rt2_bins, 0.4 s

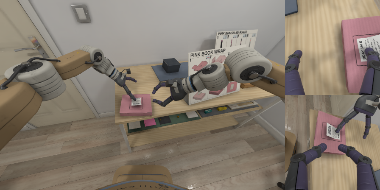R 424 -61 137, 28 69 -67, 91 3 41, 24, tips 0 -20 146, 0 20 146. L 563 48 57, 8 -65 -76, -100 -2 -10, 126, tips 0 78 144, 0 -75 146. Base. Head 0 46. Camera 111 -1 470, 69 0 -72, 0 -100 0

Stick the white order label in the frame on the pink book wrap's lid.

0 128 120 133 128 124 127 207 128 128 128 128 128 128 128 128 128 128 128 128 10 128 127 128 128 128 128 128 128 128 128 128
